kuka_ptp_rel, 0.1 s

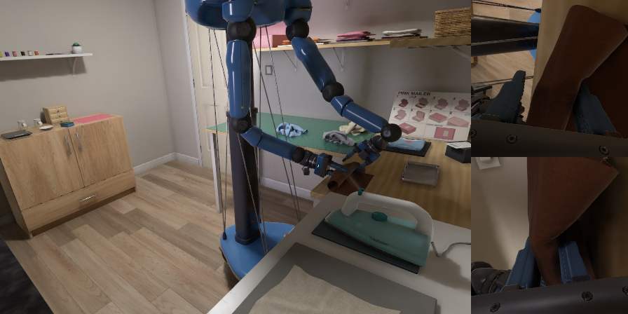R joints -50 -9 72 -100 -50 28, 456 -33 866, 98 -1 -18, -18 0 -98, 25. L joints -15 34 37 10 -110 -75, 443 78 865, -64 0 -77, 77 -1 -64, 58. Torso joints 786. Base. Camera 831 -1129 1380, -63 69 -36, 76 65 -6

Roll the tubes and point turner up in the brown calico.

R: GRIP(22.8)
L: PTP_REL {A1 -0.08, A2 -1.20, A3 2.80, A4 -0.11, A5 -0.70, A6 0.29}
L: GRIP(65.9)
